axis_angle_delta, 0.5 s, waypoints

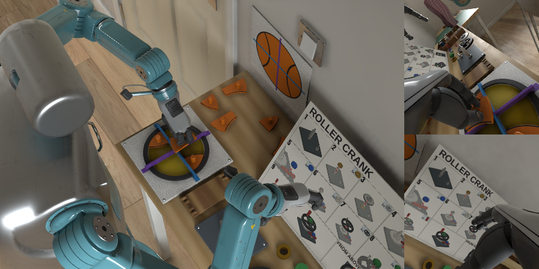R 476 -263 234, 0 0 -100, 100 0 0, 96, tips 15 -12 123, 21 106 124, 4 106 125. L 348 102 73, 1 1 -100, -26 97 1, 6, tips 15 -36 125, 21 -57 125, 4 -56 126. Camera 130 -782 1576, 16 49 -86, 93 -37 -4

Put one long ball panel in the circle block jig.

right rotation: -0.98 -0.11 -0.14 0.1
left position: -7.0 1.9 -1.9; rotation: -0.06 0.45 -0.89 1.5; gripper: 0.0; thumb: 0.0 -0.5 -0.1; index: -0.1 0.1 0.0; middle: 0.0 0.3 -0.1
